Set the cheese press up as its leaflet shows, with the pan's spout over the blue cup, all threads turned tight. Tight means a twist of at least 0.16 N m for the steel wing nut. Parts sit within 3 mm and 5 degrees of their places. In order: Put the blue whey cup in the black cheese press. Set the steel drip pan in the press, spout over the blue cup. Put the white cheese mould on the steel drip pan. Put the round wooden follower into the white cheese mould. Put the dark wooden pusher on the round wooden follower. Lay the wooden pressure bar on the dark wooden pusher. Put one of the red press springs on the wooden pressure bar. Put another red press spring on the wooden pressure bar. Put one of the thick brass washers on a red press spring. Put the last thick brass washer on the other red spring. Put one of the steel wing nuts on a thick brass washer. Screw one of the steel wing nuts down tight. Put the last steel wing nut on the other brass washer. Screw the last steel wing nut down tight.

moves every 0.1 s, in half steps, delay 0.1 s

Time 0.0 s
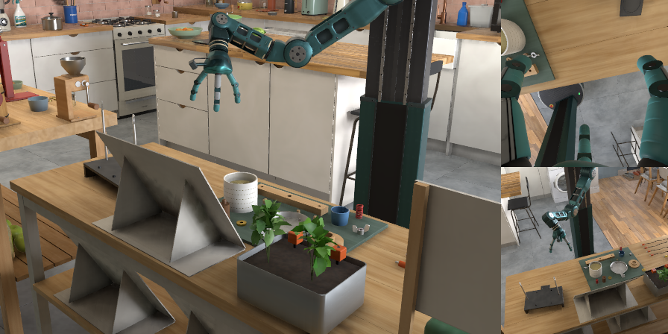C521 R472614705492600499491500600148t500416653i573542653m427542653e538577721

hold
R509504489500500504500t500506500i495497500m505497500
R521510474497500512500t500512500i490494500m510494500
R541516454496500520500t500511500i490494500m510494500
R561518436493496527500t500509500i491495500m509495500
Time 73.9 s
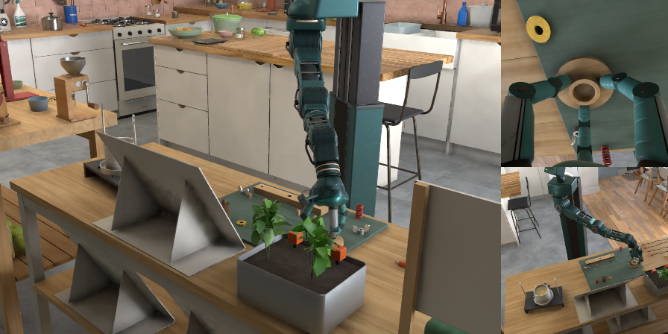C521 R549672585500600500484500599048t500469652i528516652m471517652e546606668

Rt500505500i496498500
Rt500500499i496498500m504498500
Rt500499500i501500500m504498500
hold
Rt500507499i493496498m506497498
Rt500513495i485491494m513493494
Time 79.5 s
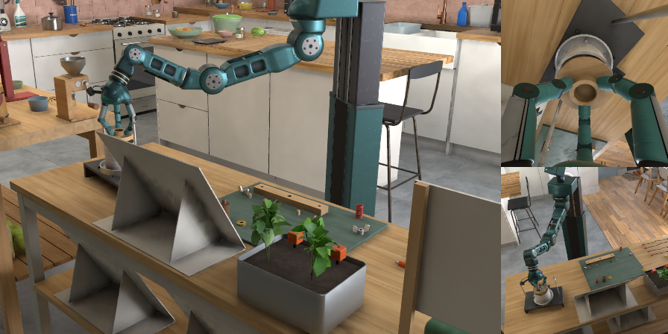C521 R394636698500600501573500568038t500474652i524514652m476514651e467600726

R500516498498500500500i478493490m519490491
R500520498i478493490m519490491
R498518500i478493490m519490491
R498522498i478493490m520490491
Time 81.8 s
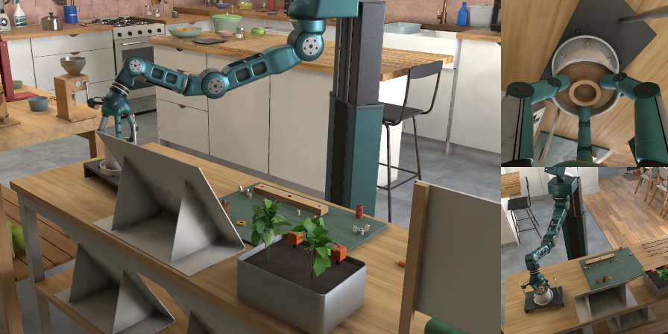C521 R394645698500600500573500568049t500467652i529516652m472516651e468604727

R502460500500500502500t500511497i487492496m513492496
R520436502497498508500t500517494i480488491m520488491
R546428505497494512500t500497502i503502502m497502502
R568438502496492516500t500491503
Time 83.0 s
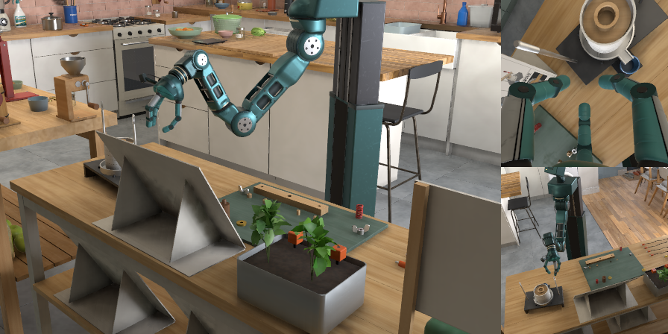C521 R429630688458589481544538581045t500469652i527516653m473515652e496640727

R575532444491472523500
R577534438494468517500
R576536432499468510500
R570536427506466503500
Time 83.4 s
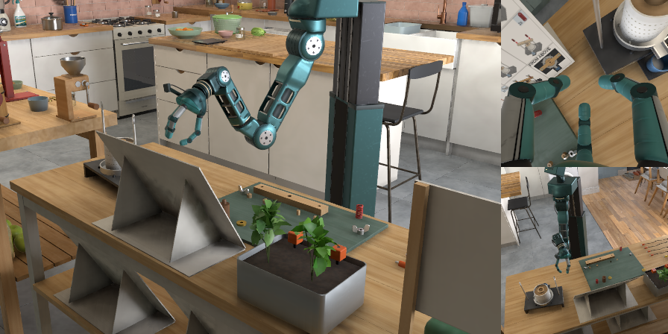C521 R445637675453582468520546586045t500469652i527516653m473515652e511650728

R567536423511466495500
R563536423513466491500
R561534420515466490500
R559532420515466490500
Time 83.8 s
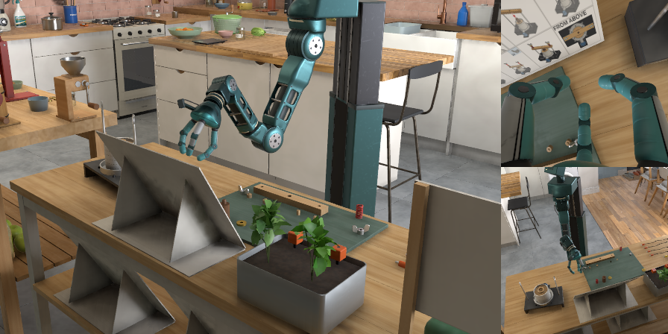C521 R459645658464587465500537593045t500469652i527516653m473515652e514650722

R560530416515468490500
R558528414513468491500
R558526410509470495500
R556524412504472498500
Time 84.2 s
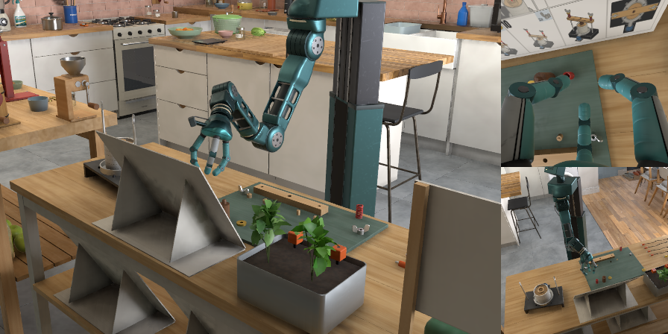C521 R472651640477592468480528594045t500469652i527516653m473515652e515646712

R552520415500474500500
R545516424500478500500
R532512443498484500500
R518506466
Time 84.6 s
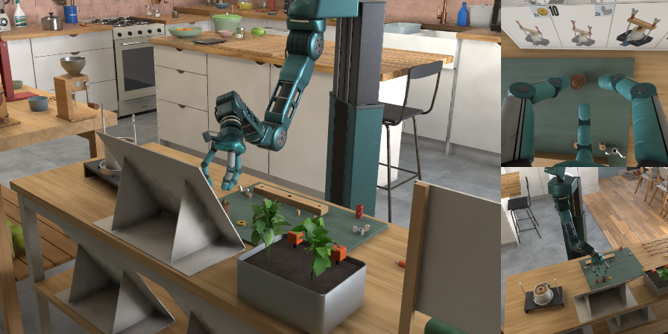C521 R481655624483592465465527590045t500469652i527516653m473515652e517643705

R508502487498496500500
hold
R500498500
hold
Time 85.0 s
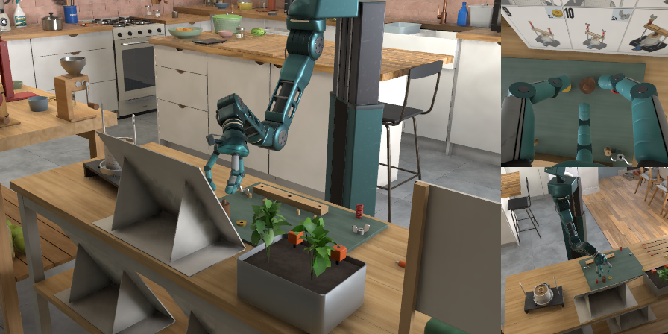C521 R482655622483592464464528589045t500469652i527516653m473515652e517642704

R500508500
R500526500
R498544500
R498552502
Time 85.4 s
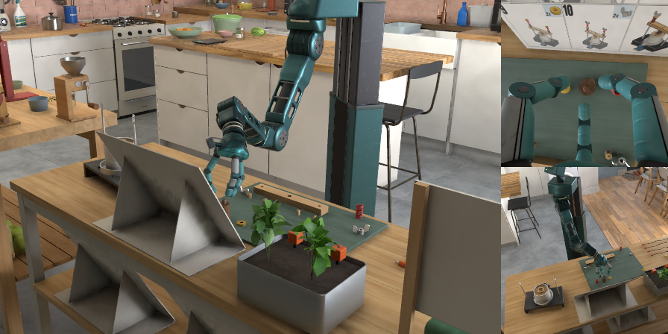C521 R482660622483592464464528589045t500469652i527516653m473515652e518644706

R500550502
R500540500
R500526500
R500510500
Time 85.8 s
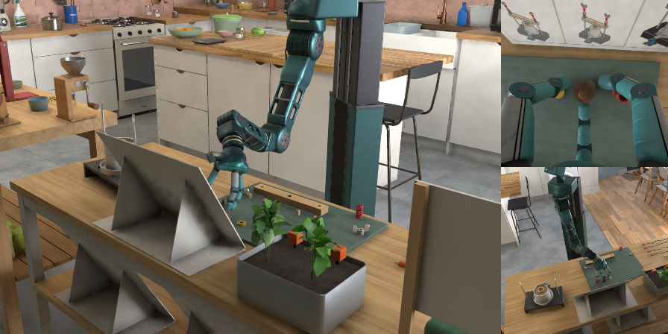C521 R482668622483592464464528589045t500469652i527516653m473515652e520646709

hold
hold
Rt500505500i495497500m504497500
hold
Rt500505500
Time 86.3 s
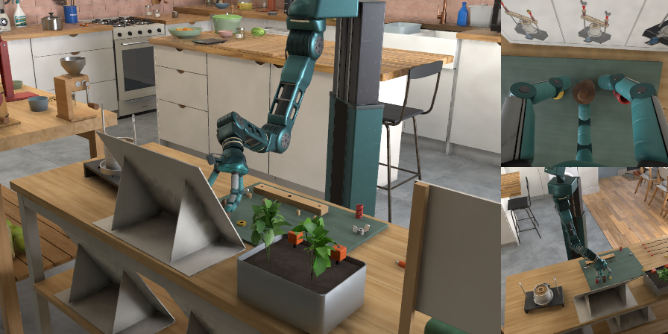C521 R482669622483592464464528589039t500472652i524514653m476514653e520646709

Rt500505500i495497500m504497500
Rt500505500i495497500m504497500
Rt500505500i495497500m504497500
Rt500505500i495497500m505497500
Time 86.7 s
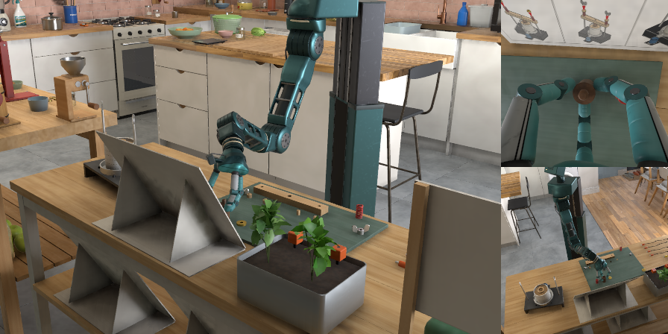C521 R482669622483592464464528589029t500477653i519511653m480512653e520646709

Rt500503499i495497498m505497498
Rt500507496i490494494m510494495
R500502500t500511494i485491491m514492492
hold
Ri487492494
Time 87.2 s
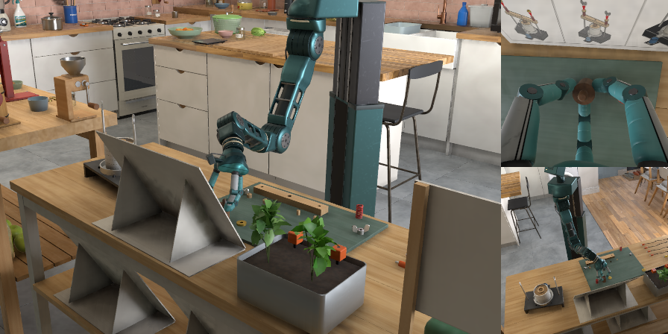C521 R482669622483592464464528589026t500478652i518510652m481511652e520646709

Rt500510496m512493494
hold
hold
R498478504
R495454509500502502500
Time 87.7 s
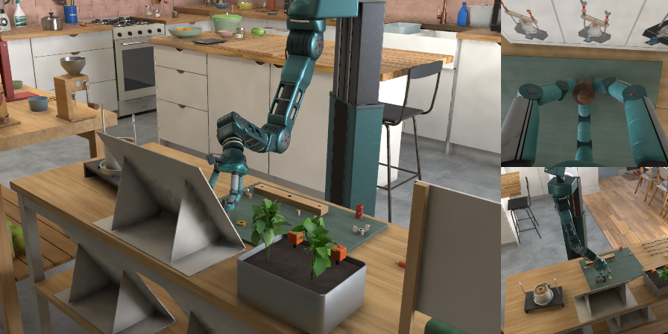C521 R482667622484592465464528589026t500478652i518510652m482511652e519646708

R481430524498506502500
R471422543496512502500
R459422560494516503500
R454428571491518505500
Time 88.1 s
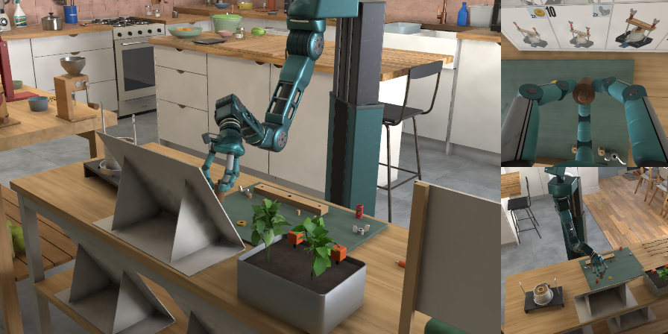C521 R477652630479590463470530591026t500478652i518510652m482511652e516645709

R449434577489518507500
R447440579489520507500
R443446580489522509500
R441448580489524509500
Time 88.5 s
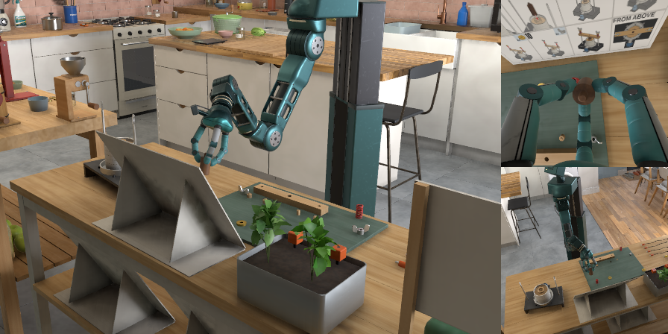C521 R465639647468586459481537591025t500478652i518510652m482511652e512646716

R439450580491524507500
R437454579493524505500i488492493m511493494
R435458577498526504500i488491493m511493494
R431460577500526500500
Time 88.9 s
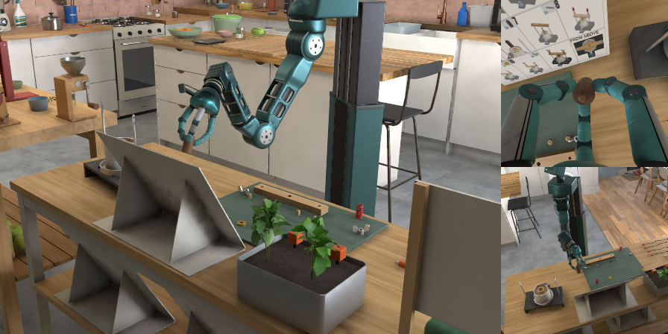C521 R452629664458582461496541591025t500478652i518510652m482511652e505645721

R425464574505526494500i488491494m511493495
R421470574507526491500i488491494m511493495
R416476569510526487500i488491494m511493495
R412482567510524485500i488491493m511492494
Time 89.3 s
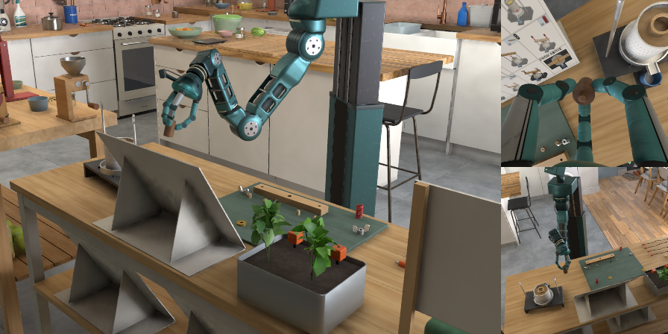C521 R435623680457586473516537592026t500478652i518510652m482511652e492637724

R407490560510524485500i488491493m511492494
R403500556510522485500i488491493m511492494
R400514547508520485500i488491494m511492495
R399524541506516487500i488491494m511492495
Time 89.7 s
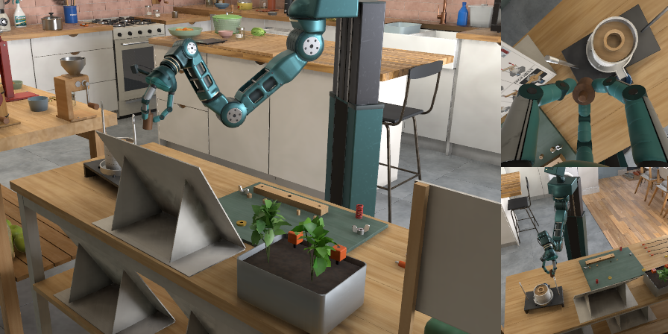C521 R415623692465592485534528590025t500478652i518510652m482511652e481626728

R402534531505514491500i488491494m511492495
R411538524502512496500i488491493m511492494
R432536515502508498500i488491493m511492494
R455528507500504500500i488491493m511492494
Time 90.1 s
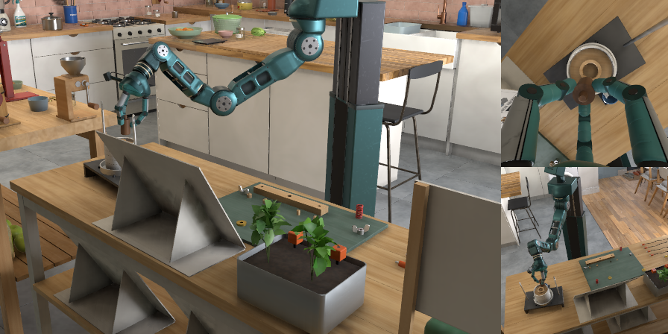C521 R397630698470595490543523587025t500478652i518510652m482511652e474618731

R478516502i488491493m511492494
Ri488491493m511492494
Ri488491493m511492494
R500500498500500502500i488491494m511492495
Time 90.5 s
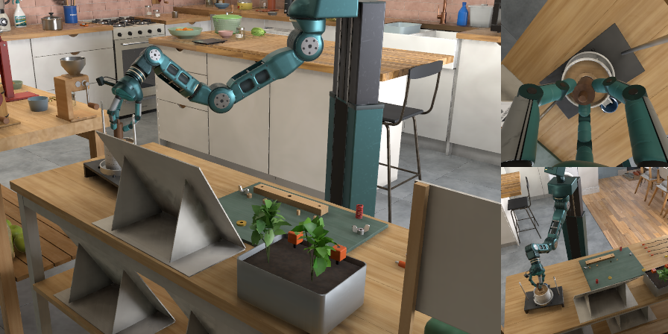C521 R394632698469595490544524587025t500478652i518510652m482511652e474617732

Ri488490494m511492495
R498504498501500494500i488490494m511492495
R498510500501500488500i488490493m511492494
R500520500i488490493m511492494
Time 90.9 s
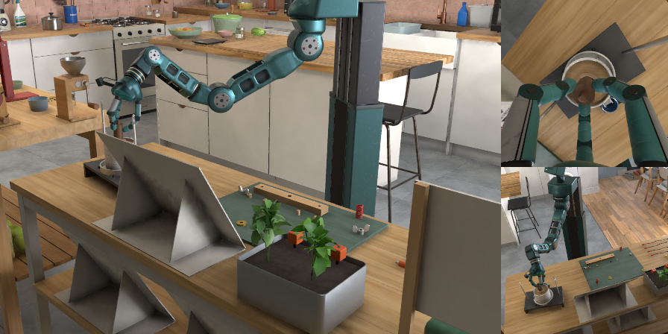C521 R394633698473596490545521587025t500478652i518510652m482511652e473616731

R500526500500500496500i488490493m511492494
R502524500i489490493m511492494
R500514500i489490493m511492494
R500508500i489490493m511492494
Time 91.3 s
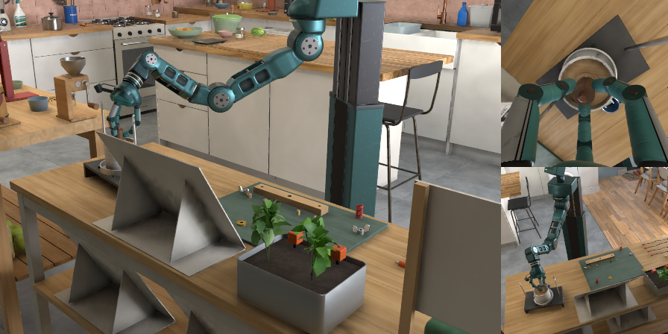C521 R394638698475596490545520587025t500478652i518510652m482510652e474617732

Ri489490493m510492494
Ri489490494m510492494
Ri489490494m510492494
Ri489490494m510492495
Ri489490494m510492495
Rt500505498i494495497m505496497
Rt500501500i499500500m501500500
Rt500499500i501500500m499500500
Rt500498500i501501500m499501500
Rt500498500i502501500m498501500
Rt500497500i502501500m498501500
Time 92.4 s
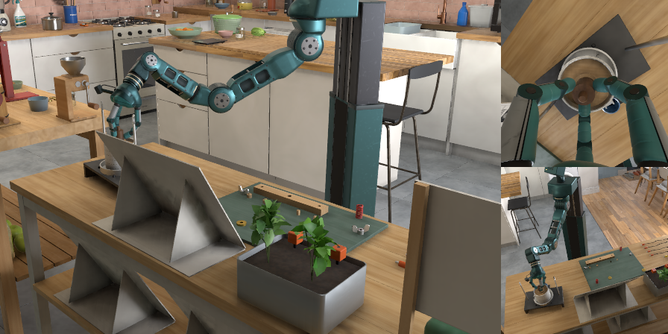C521 R394638698475596490545520587029t500476652i519511652m480511652e474617732

Rt500497500i503502500m497502500
Ri504502500m497502500
Rt500498500
Rm498501500
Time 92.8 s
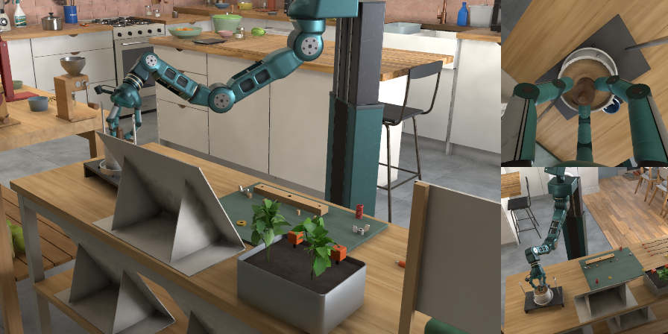C521 R394638698475596490545520587036t500473652i523513652m477513652e474617732

hold
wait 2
R500494500
R500486500e500486500
R500474500e500472500
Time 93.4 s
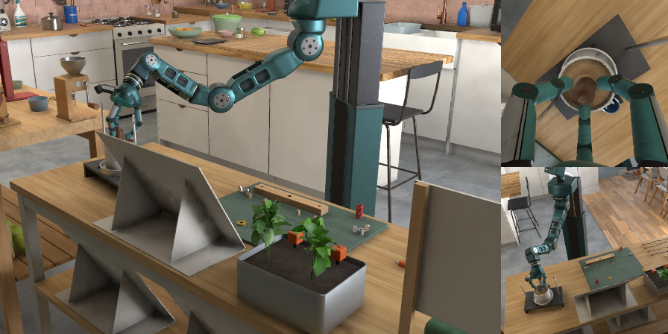C521 R394637698475596490545520587039t500472652i524514652m476514652e474616732

R500464500e500462500
R502458500e500458500
R502448500e498452500
R500444500e496448500
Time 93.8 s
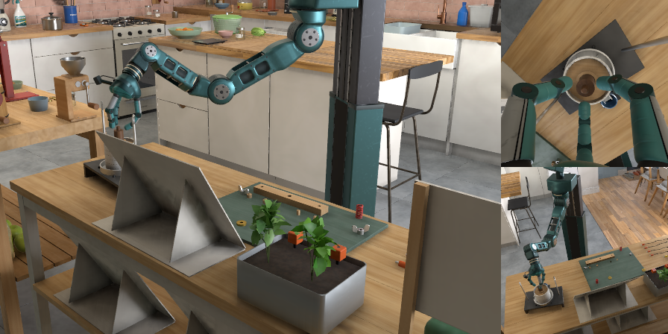C521 R394628698475596490545520587039t500472652i524514652m476514652e474607732

R500450500e498452500
R500454500e498454500
R500458500e500456500
R500454500e498454500
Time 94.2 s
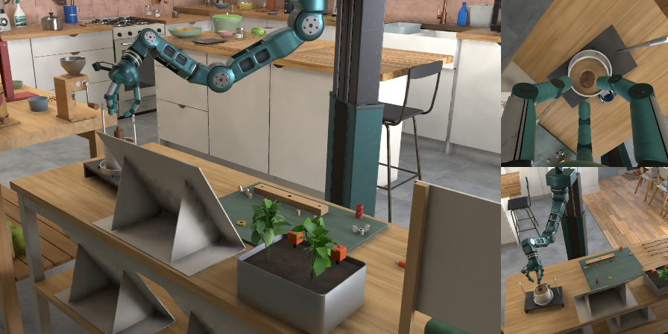C521 R394617698475596490545520587039t500472652i524514652m476514652e473597732

R500456500e500456500
R500456500e500456500
R500456500e500454500
R500454500e500454500
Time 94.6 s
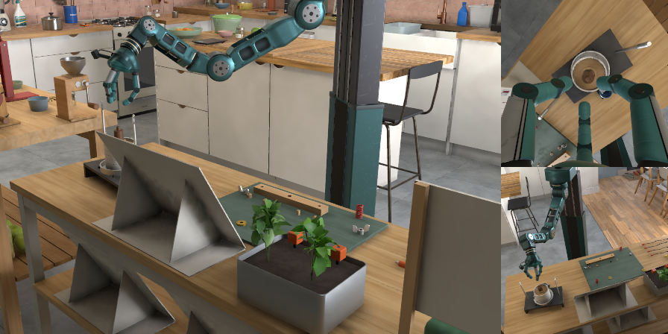C521 R394608698475596490545520587039t500472652i524514652m476514652e473588732

R500454500e500454500
R500454500e498454500
R500454500e498456500
R500460500e500460500
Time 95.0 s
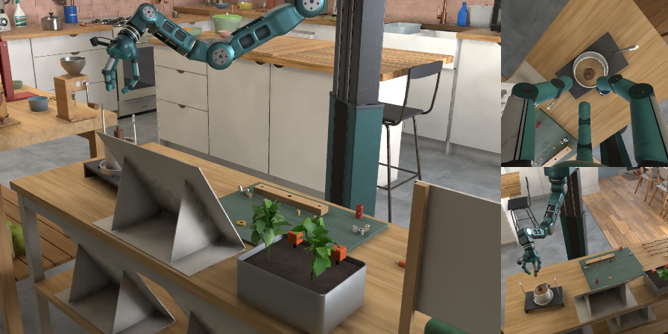C521 R394598698475596490545520587039t500472652i524514652m476514652e473578731

R500460500e500460500
R500460500e500458500
R500458500e500456500
R500456500e500456500
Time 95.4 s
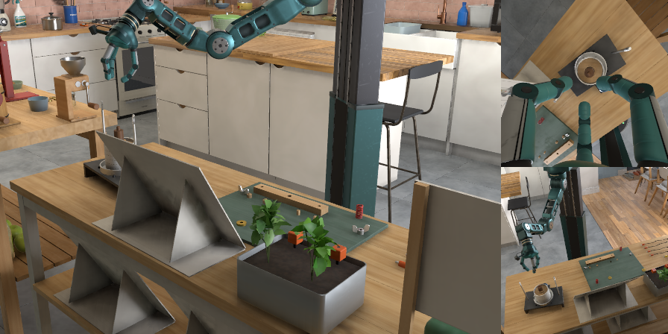C521 R394590698475596490545520587039t500472652i524514652m476514652e473570731

R500458500e500458500
R500466500e502462502
R500478500e504470502
R502490500
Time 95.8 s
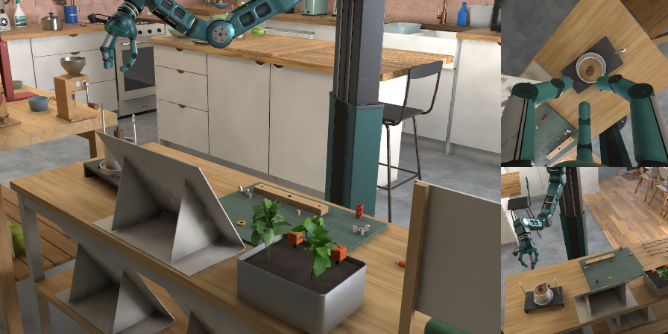C521 R394583698475596490545521587039t500472652i524514652m476514652e474562732

hold
R500500500
hold
hold
R502494500t500499500i501501500m499501500
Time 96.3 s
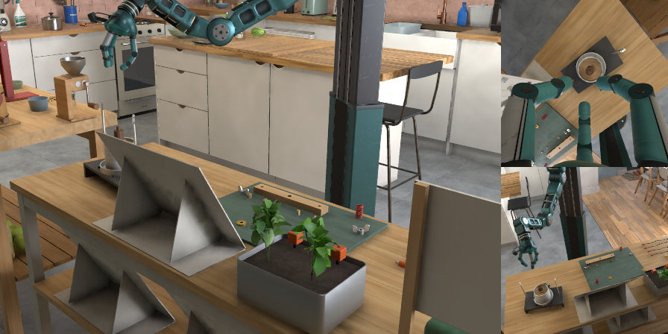C521 R394582698475596490545520587039t500472652i524514652m476514652e474561732

R509478495500498500500t500493500i506503500m494503500
R522462486500496502500t500488500i511506500m490506500
R549462471500490504500t500487500i511507500m489506500
R579480459499484506500
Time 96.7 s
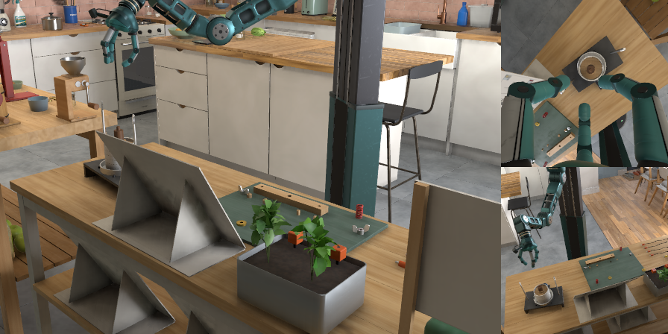C521 R397577696474596490543521588055t500464652i531518652m470518652e475562730

R595506456499480508500
R601528459499478510500t500499500
R601546463499474512500
R596554466498472514500
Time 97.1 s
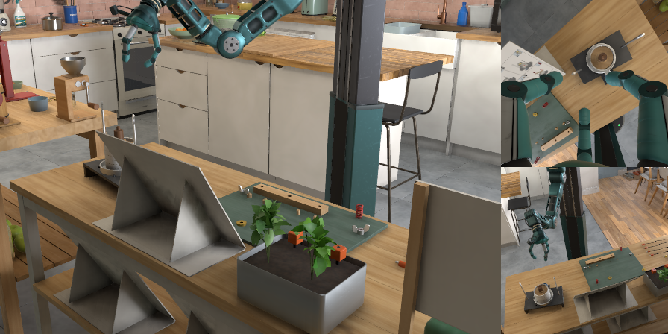C521 R417579687468594485528524593067t500458652i536521652m464521652e487577728

R594562472498470516500
R589564474498468518500
R585564475500466518500
R579562479502466520500
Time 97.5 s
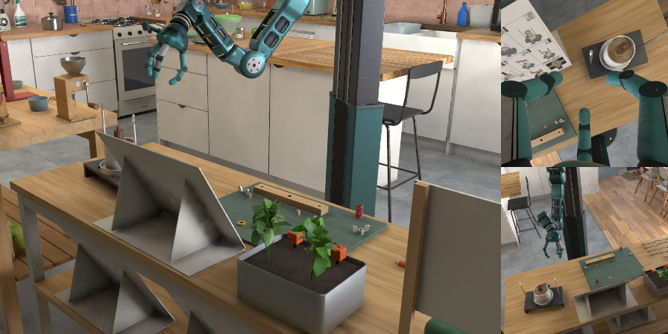C521 R436592681461589476503527596068t500458652i536521652m464521652e506592731

R570558482502468520500
R566556483502468520500
R562554485502466520500
R558552488504466521500
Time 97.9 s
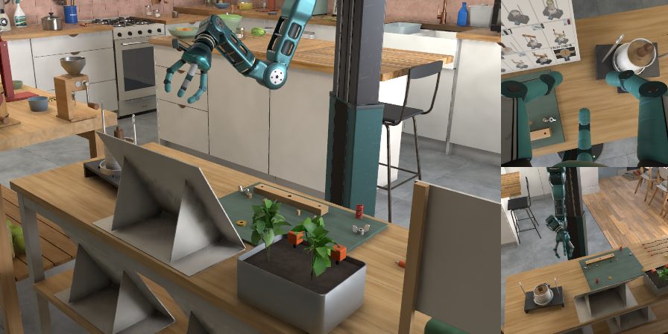C521 R451604677454583467476524594068t500458652i536521652m464521652e523600736

R556550488506466519500
R554548488506468519500
R552546488508468519500
R550546487508466519500
